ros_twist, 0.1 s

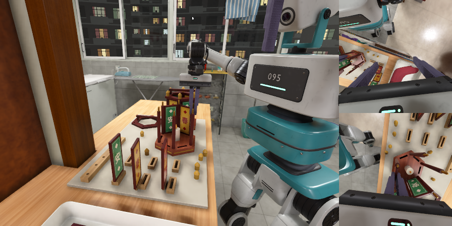R 325 -222 187, 0 -1 -100, 89 -45 1, 7. L 330 200 455, 0 0 -100, 0 100 0, 128. Base. Camera 645 440 442, -28 -90 -34, -95 30 1

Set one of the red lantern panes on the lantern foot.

right_twist: {linear: {x: -0.002, y: -0.002, z: -0.031}, angular: {x: 0.00, y: 0.00, z: 0.00}}
right_gripper: {position: 0.000}
left_twist: {linear: {x: 0.000, y: 0.000, z: 0.000}, angular: {x: 0.00, y: 0.00, z: 0.00}}
left_gripper: {position: 0.128}
cmd_vel: {linear: {x: 0.000, y: 0.000}, angular: {z: 0.00}}
